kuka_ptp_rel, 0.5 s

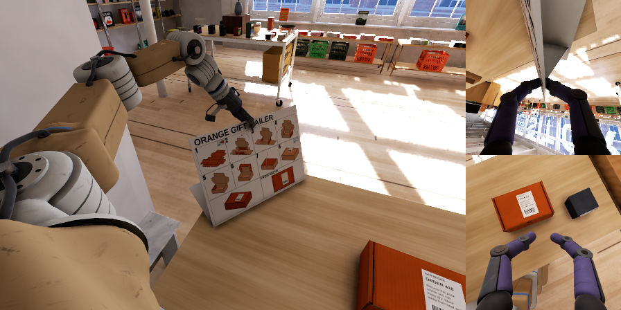R joints 132 18 -107 128 -73 1 -71, 397 -151 316, 50 0 -87, 0 -100 0, 24, tips 0 -21 147, 0 20 147. L joints 96 67 -85 63 -66 13 -6, 527 532 267, 56 -22 -80, 14 97 -18, 0, tips 0 5 144, 0 -8 145. Torso joints 592. Base. Head 50 37. Camera 73 70 636, 51 61 -61, 77 -64 0

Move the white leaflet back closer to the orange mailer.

R: PTP_REL {A1 0.19, A2 0.02, A3 0.13, A4 -0.05, A5 -0.06, A6 0.26, A7 -0.05}
R: GRIP(23.6)
L: PTP_REL {A1 4.59, A2 1.29, A3 -0.19, A4 12.14, A5 -2.50, A6 -3.96, A7 10.44}
SET_torso({t1 -1.3})
